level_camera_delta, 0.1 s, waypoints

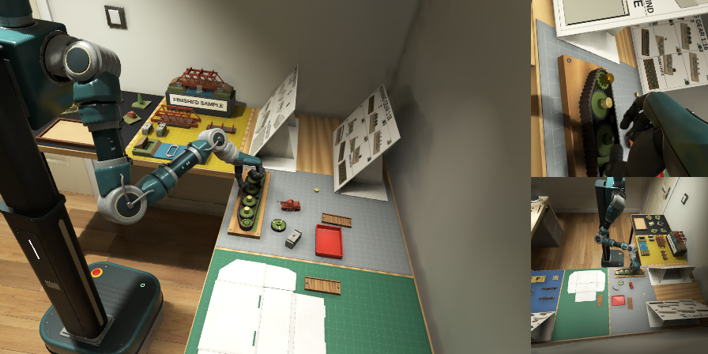R 24 775 899, 30 90 -32, 80 -5 60, 12, tips 17 28 106, 17 66 107, 6 43 72, -10 41 63, -21 40 57. Base. Camera 826, 5 63 77, 100 -9 0

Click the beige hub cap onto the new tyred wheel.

R500490500500500499502t500498500i500502500m500501502r500500502l500500502 B500500500
